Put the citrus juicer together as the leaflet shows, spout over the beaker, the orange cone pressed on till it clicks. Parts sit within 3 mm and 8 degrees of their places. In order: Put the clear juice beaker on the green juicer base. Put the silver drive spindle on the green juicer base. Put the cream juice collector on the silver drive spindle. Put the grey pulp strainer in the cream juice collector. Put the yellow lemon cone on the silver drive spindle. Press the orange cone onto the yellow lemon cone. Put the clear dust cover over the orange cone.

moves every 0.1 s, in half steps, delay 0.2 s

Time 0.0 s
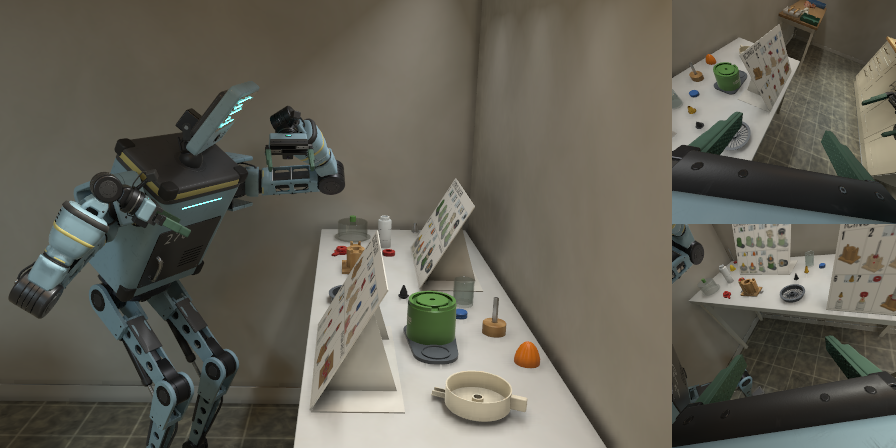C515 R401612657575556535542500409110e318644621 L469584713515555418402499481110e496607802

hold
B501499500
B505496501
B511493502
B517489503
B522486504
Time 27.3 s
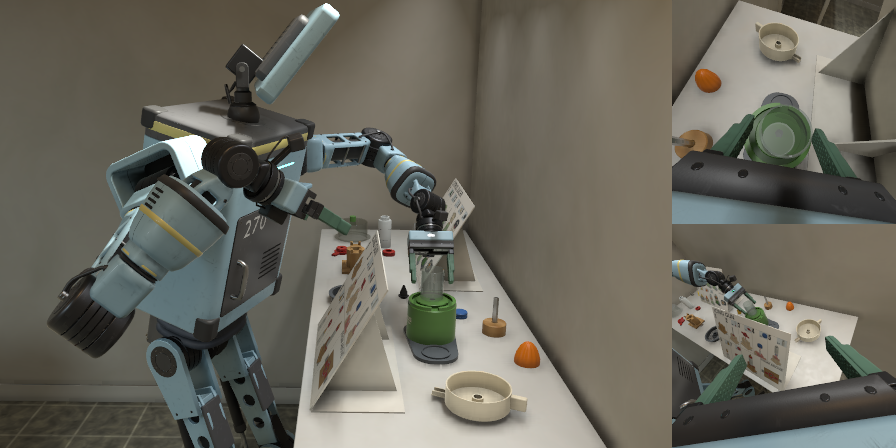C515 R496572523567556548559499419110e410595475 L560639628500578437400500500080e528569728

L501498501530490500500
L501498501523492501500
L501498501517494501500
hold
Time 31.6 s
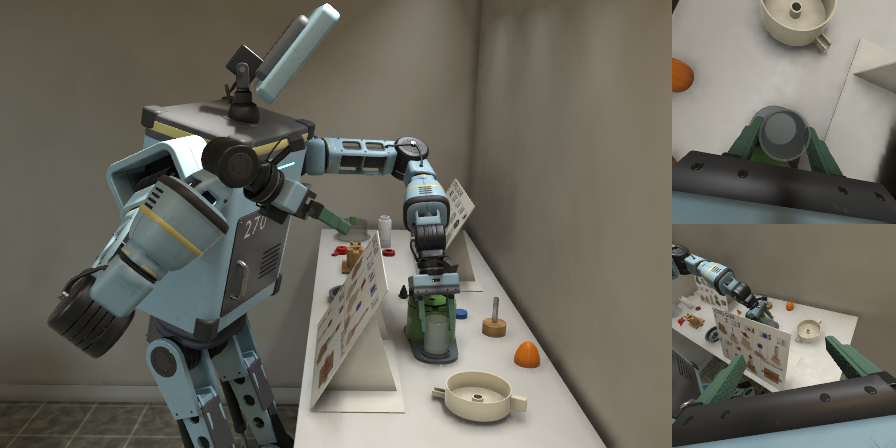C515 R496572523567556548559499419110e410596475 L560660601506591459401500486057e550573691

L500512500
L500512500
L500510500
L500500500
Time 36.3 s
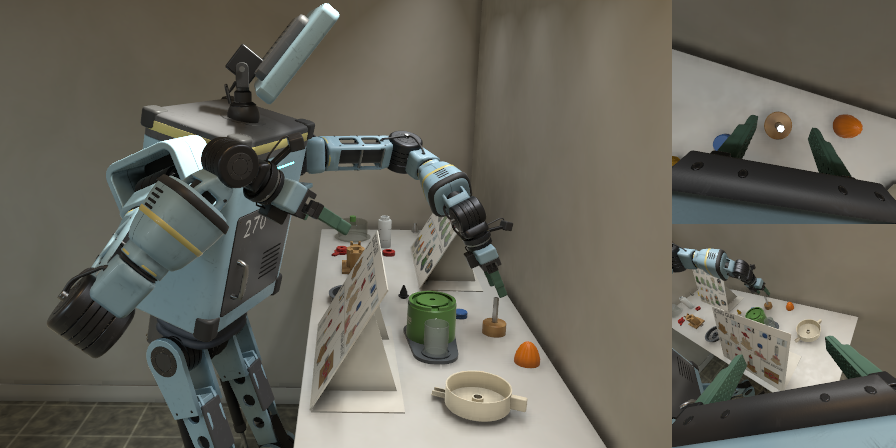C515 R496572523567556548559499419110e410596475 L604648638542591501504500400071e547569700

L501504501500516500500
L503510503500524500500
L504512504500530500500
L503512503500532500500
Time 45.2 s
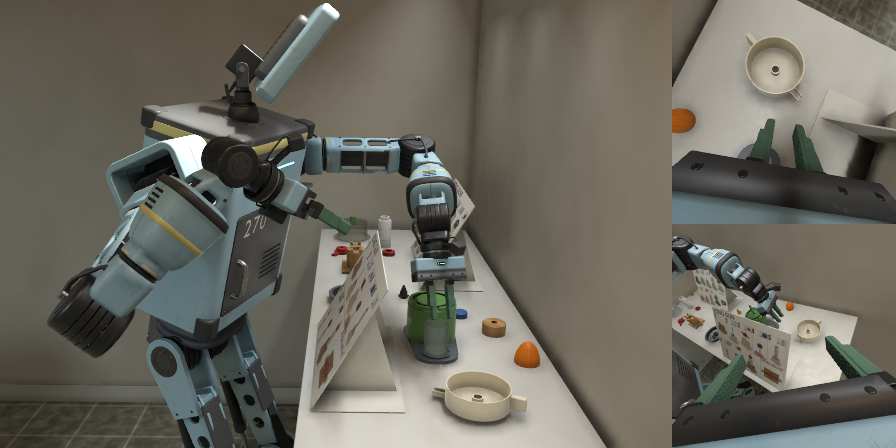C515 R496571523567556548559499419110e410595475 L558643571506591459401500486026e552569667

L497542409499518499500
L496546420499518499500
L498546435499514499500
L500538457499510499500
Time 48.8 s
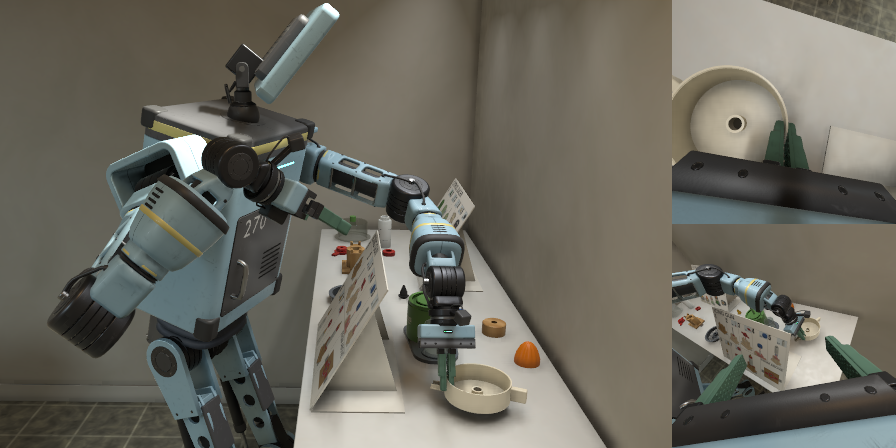C515 R496571523567556548559499419110e410596475 L557664546502590457400500494004e545584641

L511442512500464500500
L515444516500462500500
L514444519500462500500
L516446524501464501500
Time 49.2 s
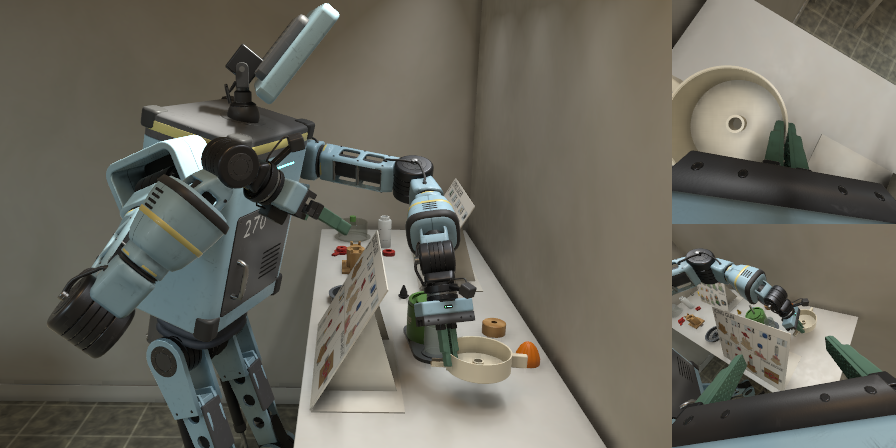C515 R496572523567556548559499419110e410596475 L560651549514590459406500467004e548573644

L517448528501464501500
L518452532500462500500
L519456537501462499500
L520460544501464499500
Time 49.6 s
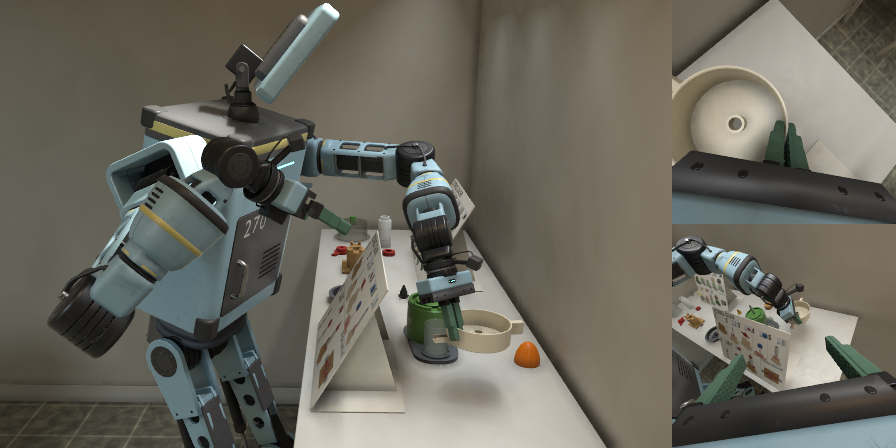C515 R496572523567556548559499419110e410596475 L563639554525590465419499441004e549565648

L520462546500464500500
L520468549501462501500
L518470553501462501500
L515476556500464500500e501474528
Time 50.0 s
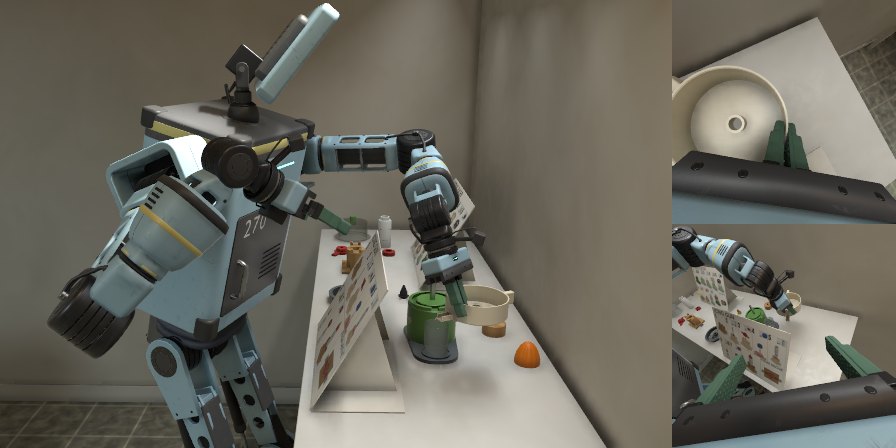C515 R496572523567556548559499419110e410596475 L568630564534590473439499421004e550559654

L514480557501464499500
L511484560503464500500
L509486561501464501500
L506488561500464500500
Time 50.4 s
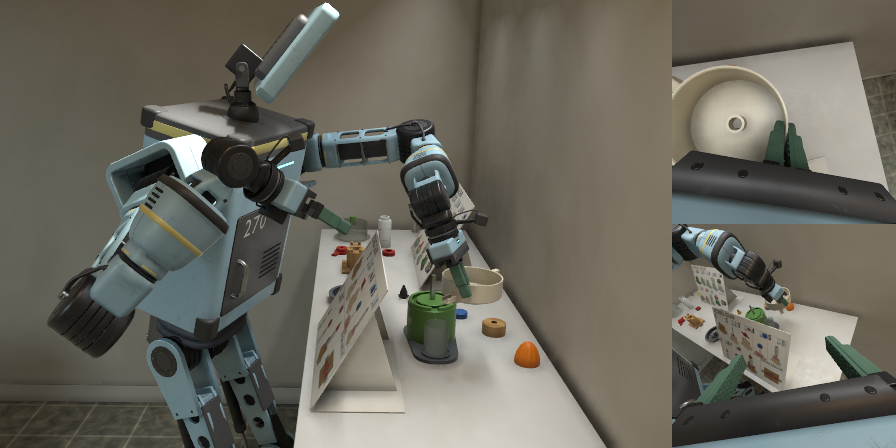C515 R496571523567556548559499419110e410596475 L571625576539591484464500407004e551555660

L502490562503462500500
L498490564503462500500
L496490562501462501500
L494494562501464501500e498488531
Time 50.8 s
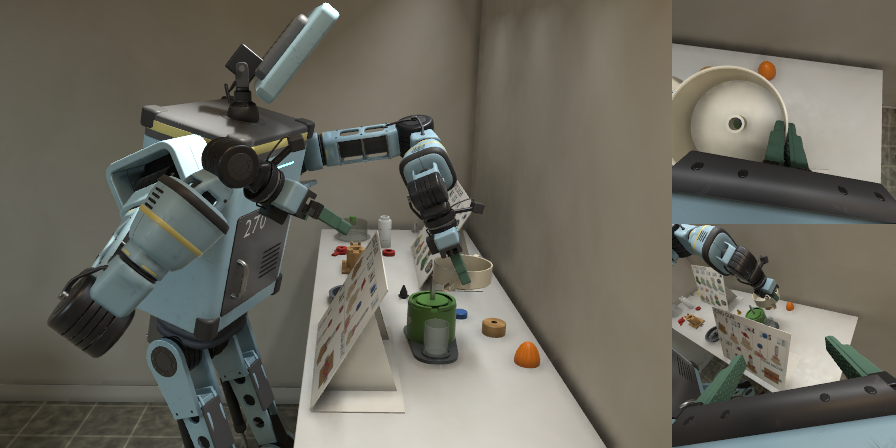C515 R496572523567556548559499419110e410596475 L572623590542591496492500400004e551553668

L492496563501464499500e497488530
L488500564501462499500e497494530
L484506560501462501500
L486516547501470501500
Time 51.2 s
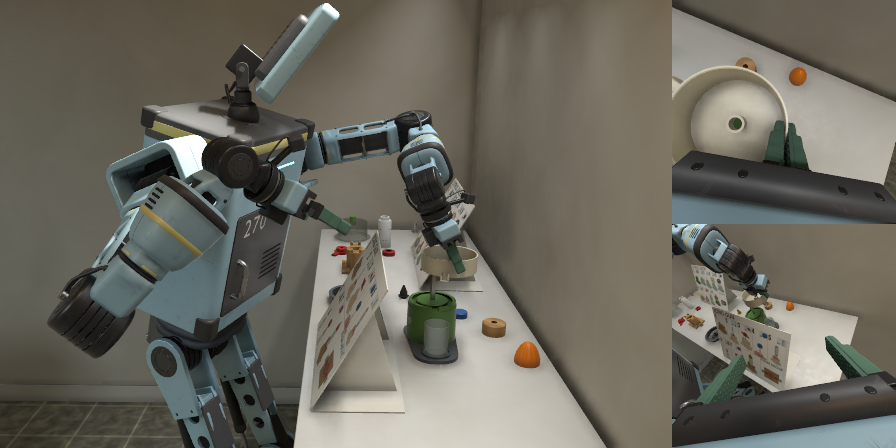C515 R496571523567556548559499419110e410595475 L571621604542591508520499402004e550551675

L493520531501478501500
L495522515503488500500
L498522504
L499518499500500500500
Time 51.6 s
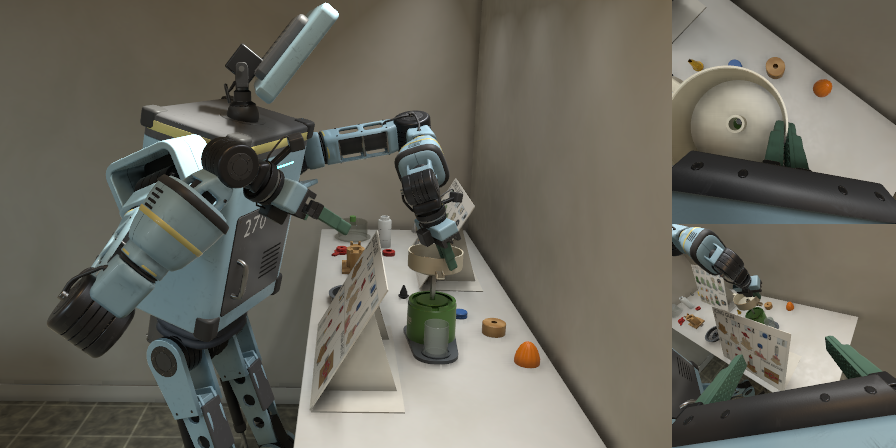C515 R496572523567556548559499419110e410596475 L569625613538591516540500408004e551553678

L500512500
hold
L500500500
hold
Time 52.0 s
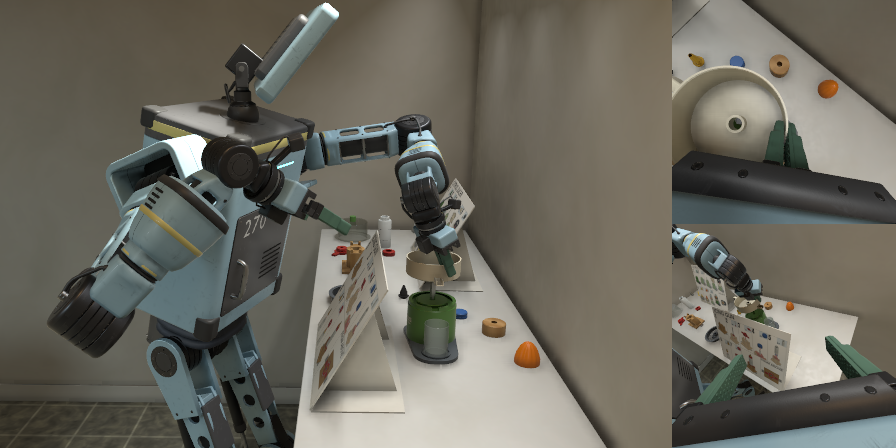C515 R496572523567556548559499419110e410596475 L568629613538591517541500409004e551555678

hold
L500502503503502500500
L501506504504504499500
L500512503
L500520500
L500534500
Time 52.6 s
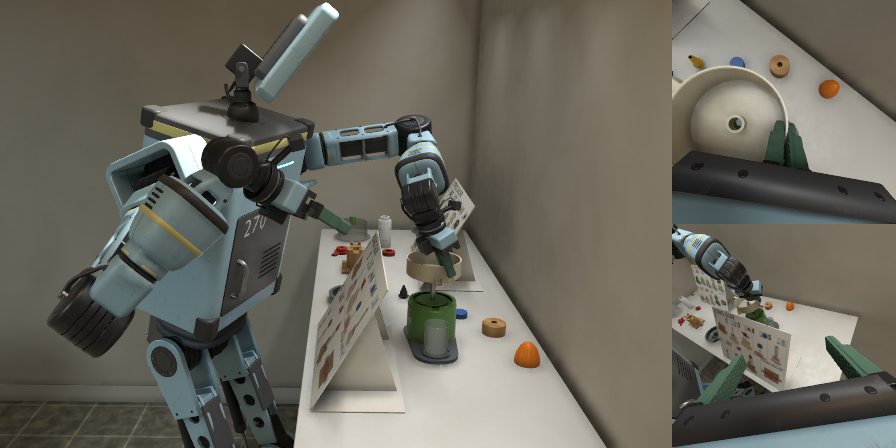C515 R496572523567556548559499419110e410595475 L568630614539590518539501408004e551556677

L500544500
L500548500e503522489
L499548501e503520489
L499536501
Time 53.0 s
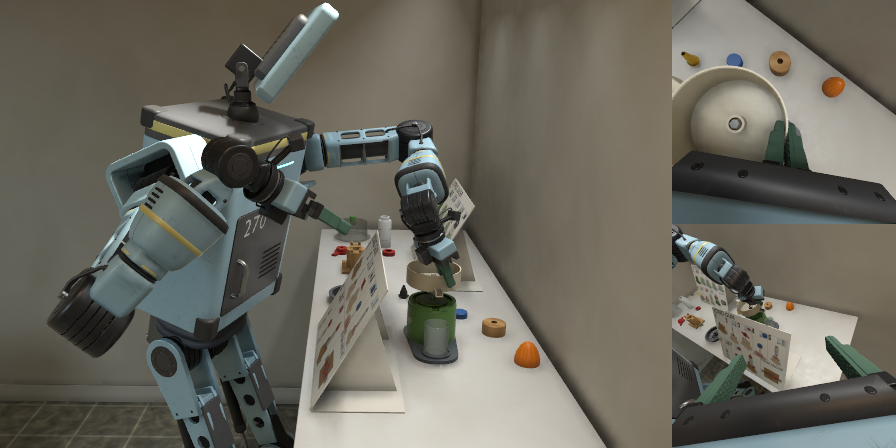C515 R496572523567556548559499419110e410596475 L568638614539590518539501408004e552560676

L500522500
L500514500
L500512500
hold
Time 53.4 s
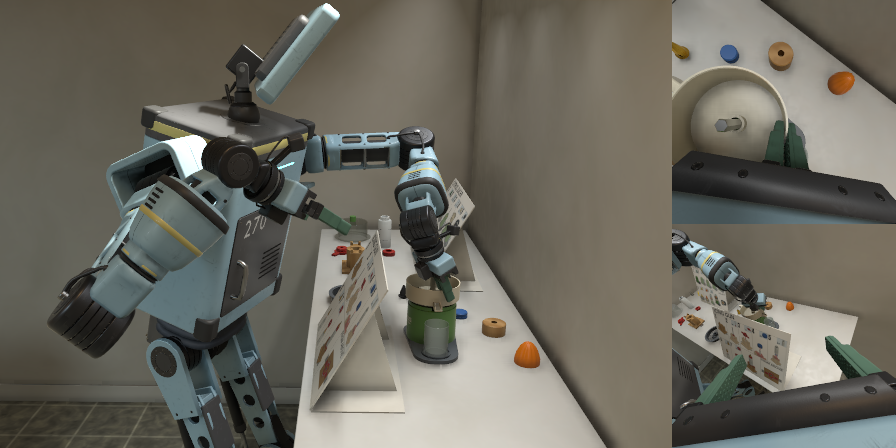C515 R496571523567556548559499419110e410595475 L568645614539590518539501408004e552564675

hold
hold
L497502500500500500514
L497500500
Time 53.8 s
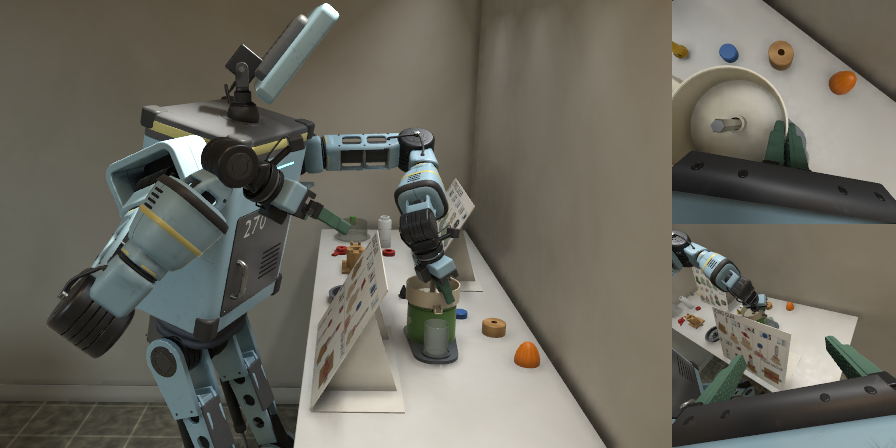C515 R496572523567556548559499419110e410596475 L568646614539590518539502408004e552564674

L500490500
L500478500
L500462500
L500448500
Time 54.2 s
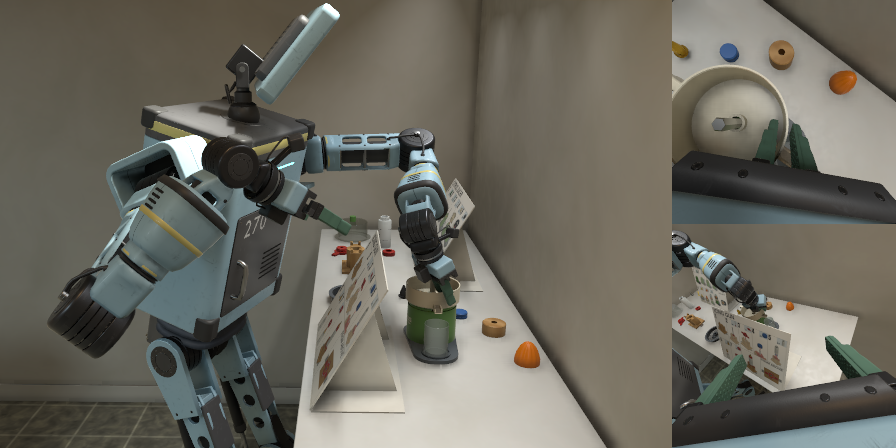C515 R496572523567556548559499419110e410596475 L568644614539590518539501408018e552563675

L500440500
L500436500e494460511
L501430501e492456509
L500428500
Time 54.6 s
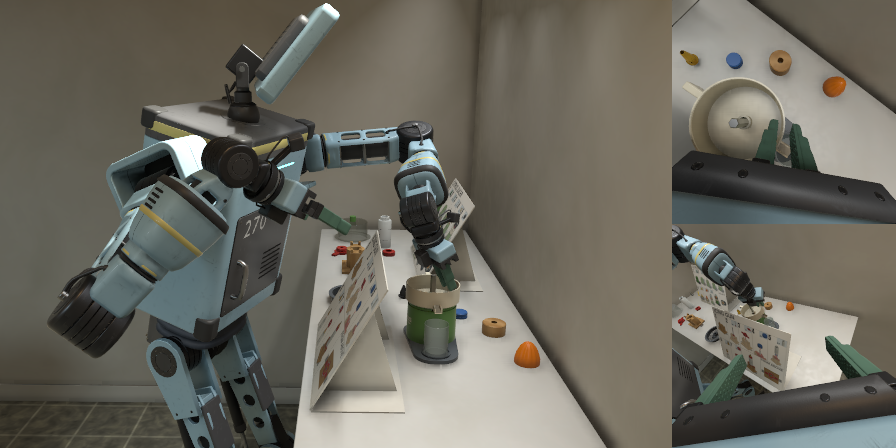C515 R496572523567556548559499419110e410596475 L568633614539590518539501408018e551556677

L500448500
L500470500
hold
L500502500
